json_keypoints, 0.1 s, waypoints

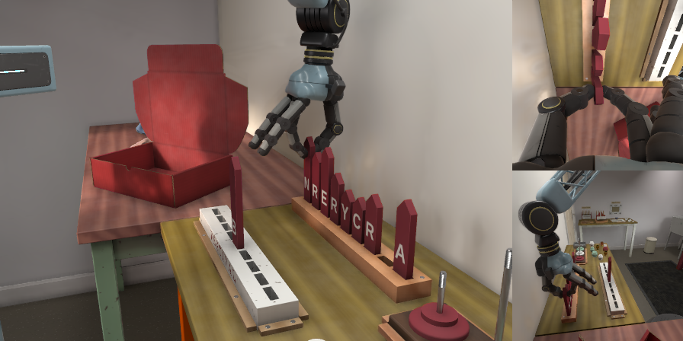R 498 607 146, -6 -8 -99, -63 -77 10, 5, tips 0 -16 175, 30 114 166, 0 12 178, -30 114 166. Base. Camera 933 -273 385, -52 80 -28, 84 54 -3
{"arm": {"points": [505.7, 616.9, 265.1, 506.0, 616.7, 144.5, 490.3, 597.7, 147.0], "thumb": [0.0, -15.8, 174.9], "index": [30.3, 113.9, 165.7], "middle": [0.0, 12.2, 177.7], "ring": [-30.3, 113.9, 165.7]}, "base": [0.0, 0.0, 0.000]}

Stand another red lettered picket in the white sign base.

{"arm": {"points": [504.8, 615.5, 299.5, 503.6, 613.5, 179.1, 491.0, 598.2, 181.2], "thumb": [0.0, 9.7, 160.9], "index": [30.3, 103.8, 172.3], "middle": [0.0, -29.7, 151.9], "ring": [-30.3, 103.8, 172.3]}}
